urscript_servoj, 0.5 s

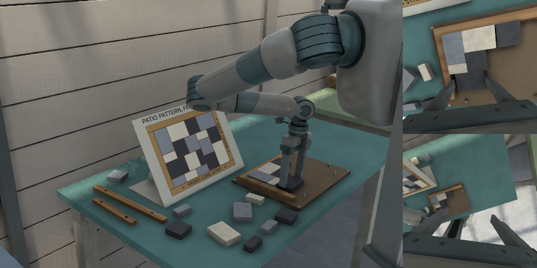R joints 107 38 -84 117 -71 98 -99, 498 -158 1358, 0 0 -100, 0 -100 0, 128. L joints 60 25 -107 123 -125 87 131, 346 89 922, -4 9 -100, 45 -89 -10, 91. Torso joints 938. Base. Camera -787 847 1628, 87 -32 -38, -35 -94 1
servoj([1.8678, 0.6691, -1.4702, 2.0433, -1.2322, 1.7143, -1.7314]) # right
rq_move(0) # right
servoj([1.0500, 0.4364, -1.8619, 2.1472, -2.1884, 1.5146, 2.2947]) # left
rq_move(74) # left
set_torso([0.938])
set_base([0.000, 0.000, 0.0000])

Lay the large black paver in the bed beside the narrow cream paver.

servoj([1.8678, 0.6706, -1.4698, 2.0435, -1.2318, 1.7142, -1.7323]) # right
servoj([1.0504, 0.4562, -1.8709, 2.1721, -2.1813, 1.5373, 2.3016]) # left
set_base([0.000, 0.000, 0.0003])
